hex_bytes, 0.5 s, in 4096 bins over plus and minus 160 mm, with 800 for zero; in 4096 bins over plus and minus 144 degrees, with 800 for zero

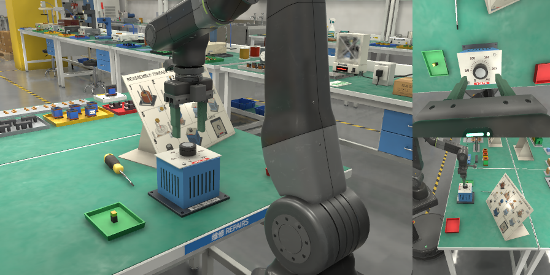R -39 289 902, 0 100 0, 76 0 65, 65. Base. Camera 469, 0 32 95, 100 -1 0

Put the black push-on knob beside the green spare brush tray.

82C7EC98780080080C699800800800
